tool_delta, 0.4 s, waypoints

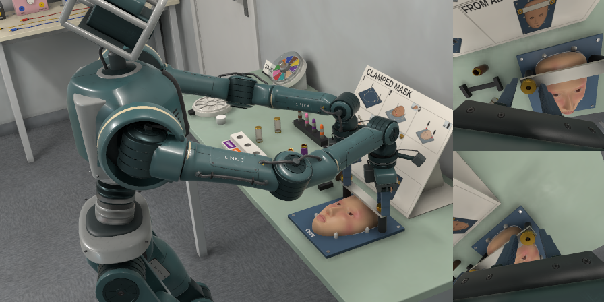R 296 935 1383, 2 100 -1, -4 -1 -100, 44. L 229 938 1542, 0 100 1, -8 1 -100, 44. Base. Camera 1024, -5 47 88, 99 11 0

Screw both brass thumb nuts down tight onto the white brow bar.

R499498500501500397500 L500501500501500396500 B500500500
